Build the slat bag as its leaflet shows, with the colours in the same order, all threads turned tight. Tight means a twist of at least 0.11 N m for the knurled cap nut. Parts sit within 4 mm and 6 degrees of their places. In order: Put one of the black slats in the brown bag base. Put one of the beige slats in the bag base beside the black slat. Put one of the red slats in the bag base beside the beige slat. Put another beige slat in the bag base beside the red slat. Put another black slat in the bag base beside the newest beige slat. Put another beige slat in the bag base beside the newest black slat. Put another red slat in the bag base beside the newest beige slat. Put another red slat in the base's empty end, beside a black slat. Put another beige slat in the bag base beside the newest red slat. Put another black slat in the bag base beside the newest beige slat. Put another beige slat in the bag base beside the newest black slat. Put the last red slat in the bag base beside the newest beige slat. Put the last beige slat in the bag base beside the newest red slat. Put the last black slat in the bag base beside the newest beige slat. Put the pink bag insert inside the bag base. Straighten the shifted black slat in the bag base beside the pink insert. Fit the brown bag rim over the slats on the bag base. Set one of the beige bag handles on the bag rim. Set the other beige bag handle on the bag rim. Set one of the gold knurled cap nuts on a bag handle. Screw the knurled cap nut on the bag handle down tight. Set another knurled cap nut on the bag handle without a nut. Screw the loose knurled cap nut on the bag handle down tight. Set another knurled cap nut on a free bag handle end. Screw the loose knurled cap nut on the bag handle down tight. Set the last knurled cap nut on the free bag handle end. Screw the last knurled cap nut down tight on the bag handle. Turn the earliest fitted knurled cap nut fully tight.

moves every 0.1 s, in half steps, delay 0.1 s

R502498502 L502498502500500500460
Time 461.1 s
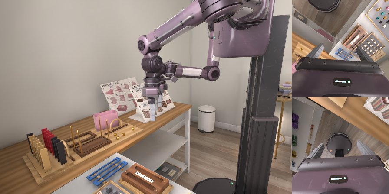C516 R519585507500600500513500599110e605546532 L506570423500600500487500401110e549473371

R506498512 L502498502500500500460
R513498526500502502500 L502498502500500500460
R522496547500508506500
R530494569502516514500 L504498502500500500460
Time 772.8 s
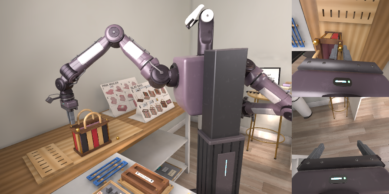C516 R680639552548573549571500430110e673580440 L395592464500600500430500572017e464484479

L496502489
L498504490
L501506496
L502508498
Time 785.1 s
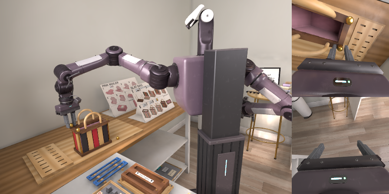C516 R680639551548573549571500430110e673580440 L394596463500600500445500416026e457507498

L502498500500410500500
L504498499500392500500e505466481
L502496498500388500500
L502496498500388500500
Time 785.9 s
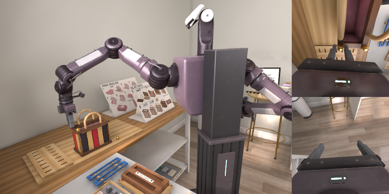C516 R680639551548573549571500430110e673580440 L394596463500600500574500432026e459496491

L502498498500388500500
L502498500500388500500e508470466
L502498498500388500500
L502496498500388502500
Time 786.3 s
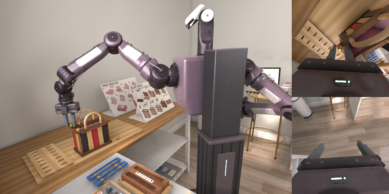C516 R680639551548573549571500430110e673580440 L394596463501600500600499510026e460490484

L504498499500390502500
L504498499500390500500e508478464
L502498498500388500500e505486473
L502498498500388500500e502496489
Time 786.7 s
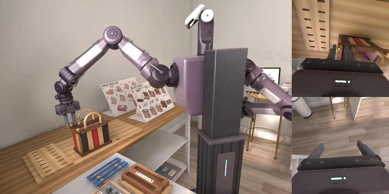C516 R680639551548573549571500430110e673580440 L395596463500600500559500581026e462485476

L502498498498390500500e500500502
L502498500500390500500e499500504
L502498500500388500500e498502502
L502498498500388500500e500500500
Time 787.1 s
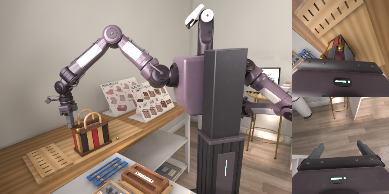C516 R680639552548573549571500430110e673580440 L394596463500600500479500598026e462484475

L502498498500388500500e502500498
L502498498500390500500e502498498
L502498500500388500500e500500502
L502498500500388500500e501500504
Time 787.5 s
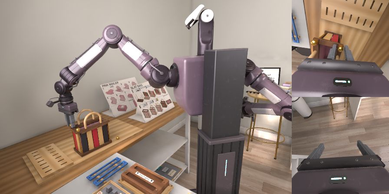C516 R680639551548573549571500430110e673580440 L394596463500600500413500549026e462484475

L502498498500388500500e500500500
L502496498500390500500e500498498
L504498497500396500500
L504498497500434500500
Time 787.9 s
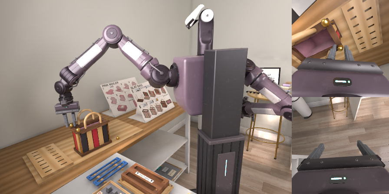C516 R680639552548573549571500430110e673580440 L394596463500600500406500467026e462484475

L502498500
hold
hold
L504498497500500500474
